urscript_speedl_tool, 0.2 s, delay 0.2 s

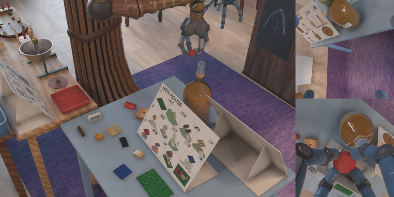R 215 859 1352, 1 100 0, 40 0 -92, 36, tips 0 -27 178, 27 0 178, -1 28 178, -28 0 178. L 410 875 1721, -22 61 -76, -93 11 35, 195, tips 0 110 179, 110 0 179, 0 -110 179, -110 0 179. Base. Camera 1257, 0 65 76, 100 0 0

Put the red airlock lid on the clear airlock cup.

speedl(in_tool([0.049, 0.051, -0.017, 0.00, 0.00, 0.00]), a=5) # right
rq_move(228) # right
set_thumb([0.000, 0.000, 0.000]) # right
set_index([0.000, 0.000, 0.000]) # right
set_middle([0.000, 0.000, 0.000]) # right
set_ring([0.000, 0.000, 0.000]) # right
speedl(in_tool([-0.002, -0.001, -0.001, 0.00, 0.00, 0.00]), a=5) # left
rq_move(0) # left
set_thumb([0.000, 0.000, 0.000]) # left
set_index([0.000, 0.000, 0.000]) # left
set_middle([0.000, 0.000, 0.000]) # left
set_ring([0.000, 0.000, 0.000]) # left
set_base([0.000, 0.000, 0.00])
